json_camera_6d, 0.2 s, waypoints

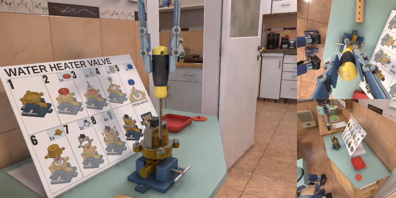R 22 -73 493, 3 97 24, -100 1 10, 33. Base. Camera 1157, -3 -97 -23
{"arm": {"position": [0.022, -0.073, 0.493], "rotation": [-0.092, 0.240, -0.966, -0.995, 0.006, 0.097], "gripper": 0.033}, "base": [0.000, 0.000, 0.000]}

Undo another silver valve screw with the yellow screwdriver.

{"arm": {"position": [0.021, -0.074, 0.492], "rotation": [-0.563, 0.213, -0.798, -0.826, -0.108, 0.554], "gripper": 0.023}, "base": [0.000, 0.000, 0.000]}
